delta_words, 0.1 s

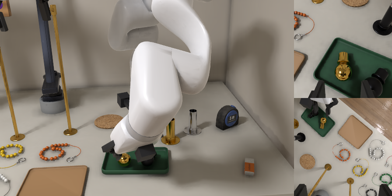R -269 97 696, 15 99 -1, -75 10 -66, 89. L -55 398 645, -27 75 61, 91 0 41, 49. Camera 476, -1 38 92, 100 3 0

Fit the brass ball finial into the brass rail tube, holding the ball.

R right 0 L left 5 down 16 away 14 cw 1 close 5
